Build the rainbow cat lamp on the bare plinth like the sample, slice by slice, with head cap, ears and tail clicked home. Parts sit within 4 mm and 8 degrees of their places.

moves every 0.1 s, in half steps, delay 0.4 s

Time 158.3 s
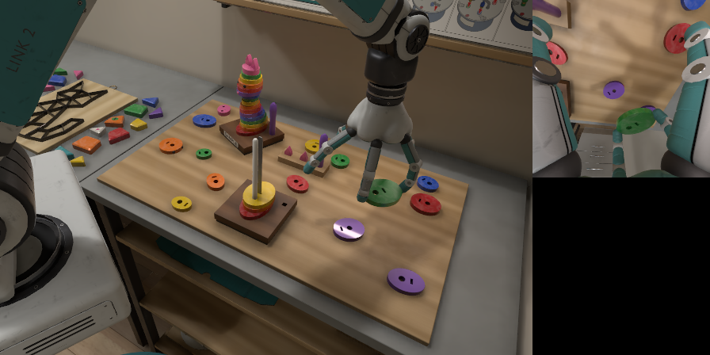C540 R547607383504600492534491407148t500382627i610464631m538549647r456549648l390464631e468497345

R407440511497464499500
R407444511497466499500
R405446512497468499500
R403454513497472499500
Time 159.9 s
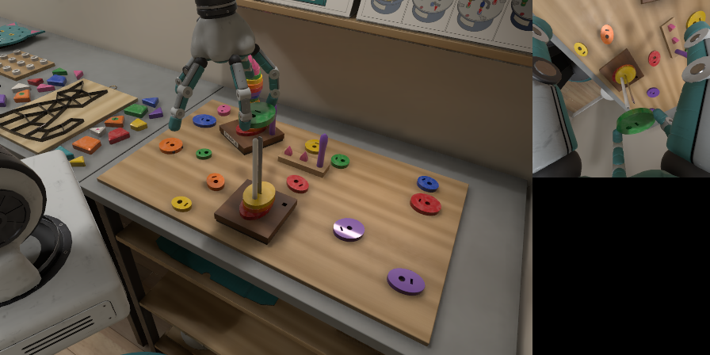C540 R487580392514599492585484450148t500382627i610464631m538549647r456549648l390464631e422480321

R505518502496498500500
R508528503
R504530500
R501526497
R498522496
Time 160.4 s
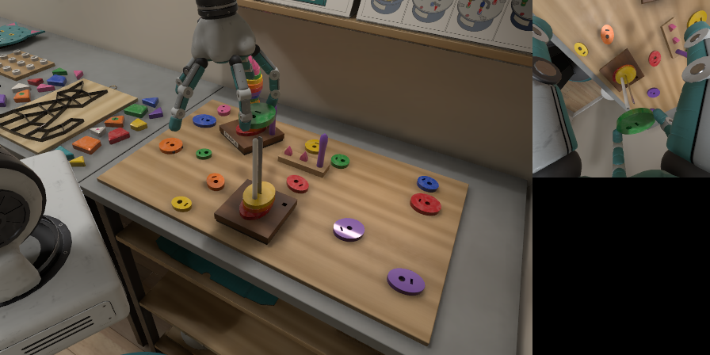C540 R487581392514599491585484451148t500382627i610464631m538549647r456549648l390464631e422480322

R498518496
R501514497
R501514497
R501514497
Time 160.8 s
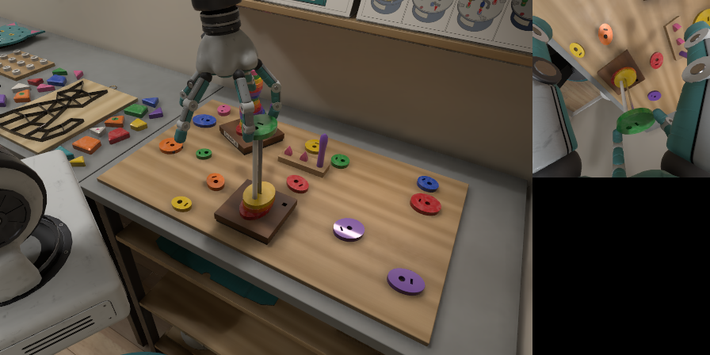C540 R488587393514599490586483451148t500382627i610464631m538549647r456549648l390464631e425480325

R501524497
R499540498
R499556498
R499570498
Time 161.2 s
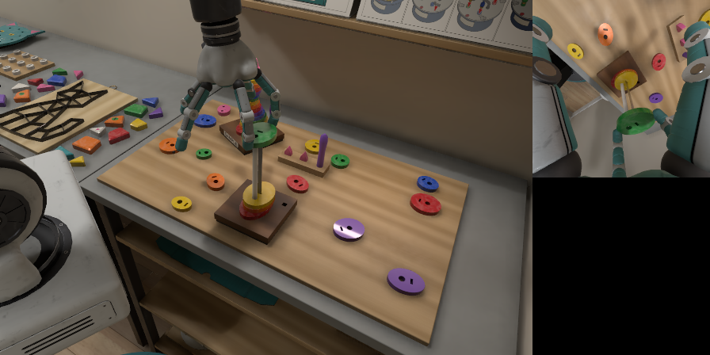C540 R488591392514599490586483451148t500382627i610464631m538549647r456549648l390464631e426480327

R498576496
R498574496
R499566498
R499556498
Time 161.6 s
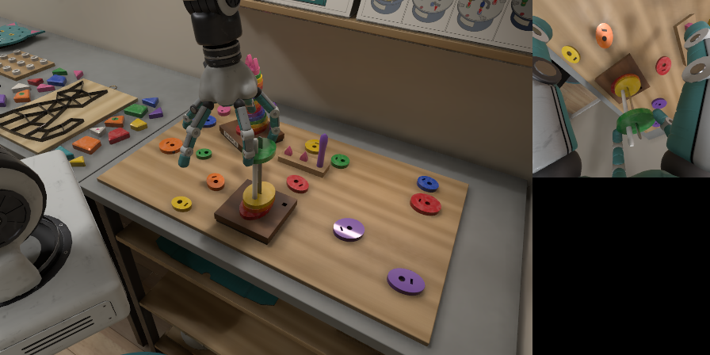C540 R488601392514599490586483451148t500382627i610464631m537549647r455549648l390464631e429481331

R499544498
R498532496
R498520496
R501512497
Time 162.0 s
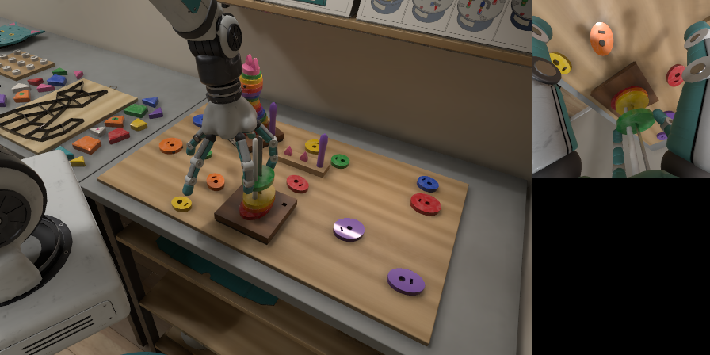C540 R488617392514599490586483451148t500382627i610464631m537549647r455549648l390464631e436483340

R501506497
hold
hold
hold
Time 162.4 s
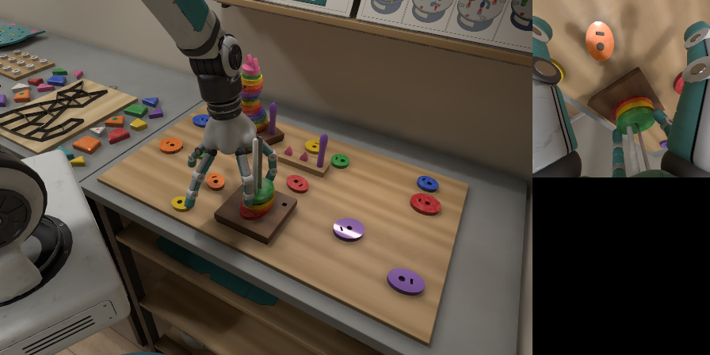C540 R488624392514599490586483451148t500382627i610464631m537549647r455549648l390464631e439485344

hold
hold
R500498496
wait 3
Rm507510500r494508500
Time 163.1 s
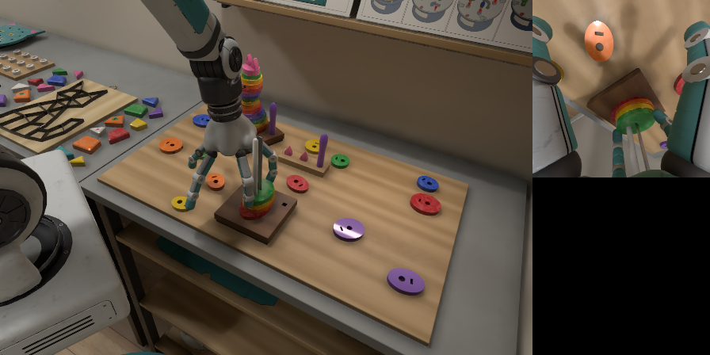C540 R488624392514599490586483451148t500382627i610464631m537549647r455549648l390464631e440485345

Rm510514498r492511499
Rm512516497r491513498
Rm509512498r493511498
Rm504506500r499508499
Rr503505500
Rm499500501r505502500
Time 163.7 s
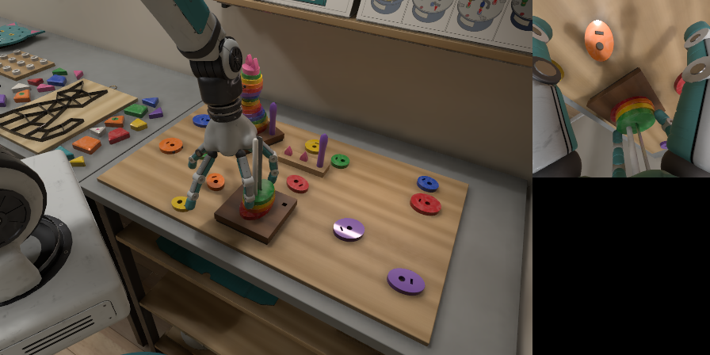C540 R488624392514599490586483451157t500382627i610464631m541556647r452554648l390464631e440485345

Rr504501500
hold
hold
R486482504
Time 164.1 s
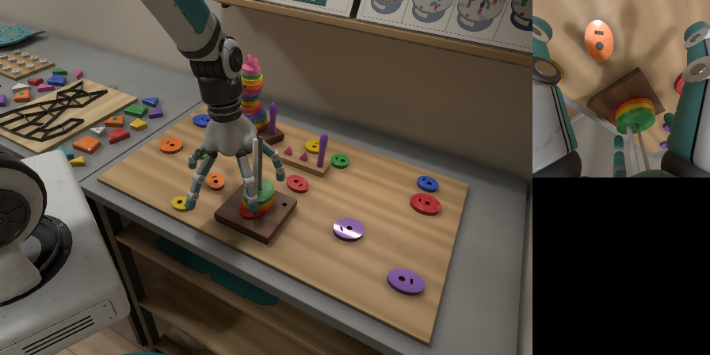C540 R488624392514599490586483451158t500382627i610464631m550567646r448565646l390464631e440485345

R472464512m499500500
R458452520500490500500
R447452529501478502500
R441460545501464502500
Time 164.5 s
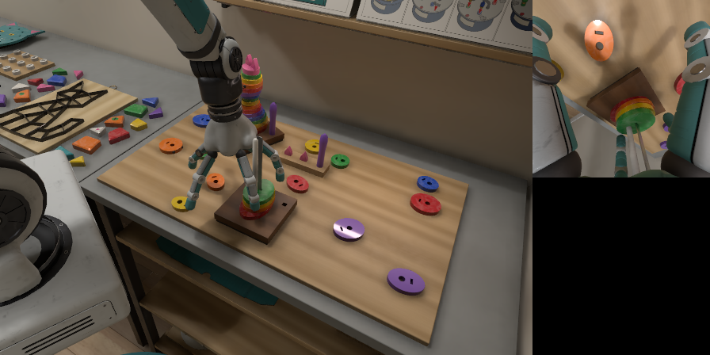C540 R488624392514599490586483451158t500382627i610464631m549567646r452566646l390464631e440485345

R441472556502454504500
R447484564502448504500
R454490565502444504500
R458494566502442504500
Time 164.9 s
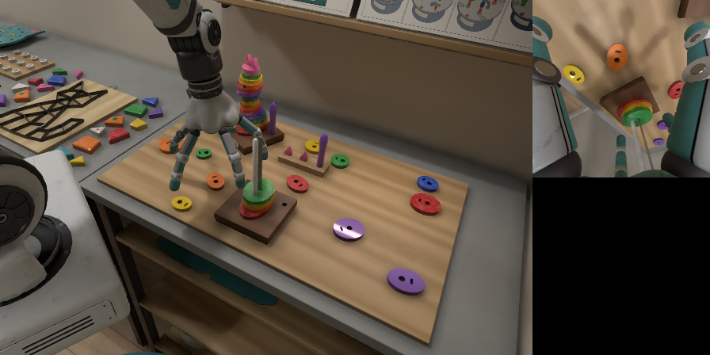C540 R478614398515599492591483461158t500382627i610464631m548567646r452566646l390464631e433483340

R463498566502442506500
R465504567500442504500
R470510567500442504500
R473514568500442504500
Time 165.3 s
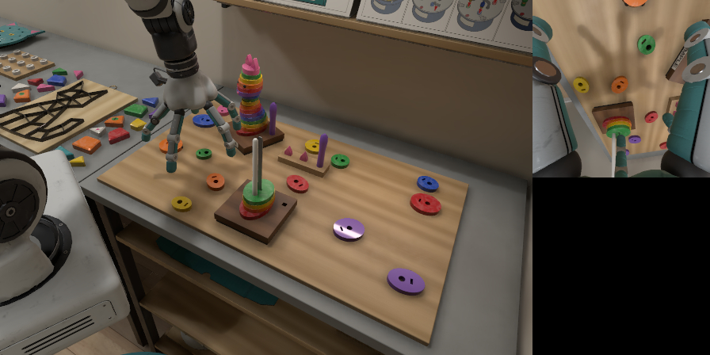C540 R467611413515599498599485500158t500382627i610464631m548567646r452566646l390464631e430483341

R477518568500442504500
R480526570500442504500
R484532570500444504500
R487536566501448502500
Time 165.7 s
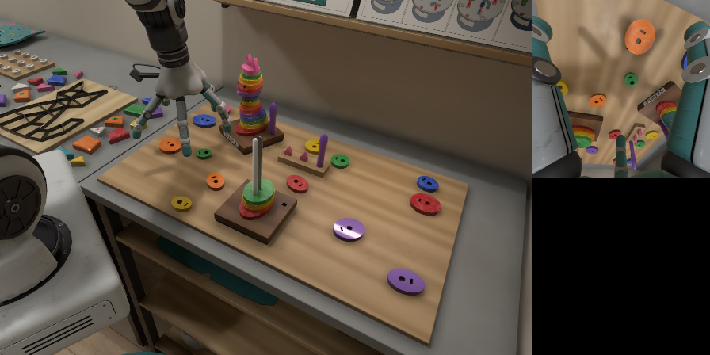C540 R460613428511599504590488543158t500382627i610464631m548567646r452566646l390464631e430485349

R490538563501454502500
R493538555501462502500
R495536544501470502500
R497532529500480500500
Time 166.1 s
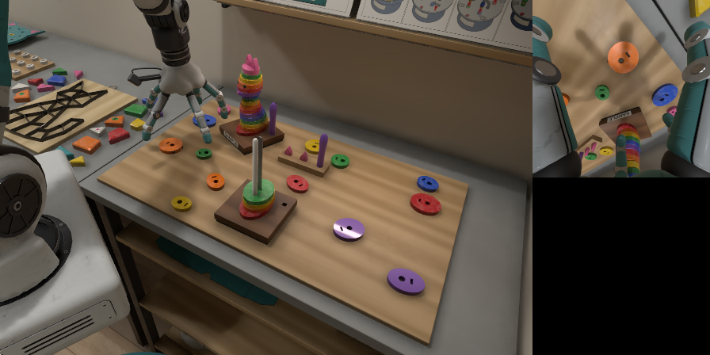C540 R455619444506600506564491576158t500382627i610464631m548567646r452566646l390464631e432491362

R499526518500490500500
R499514507
R498502501503498501500
hold
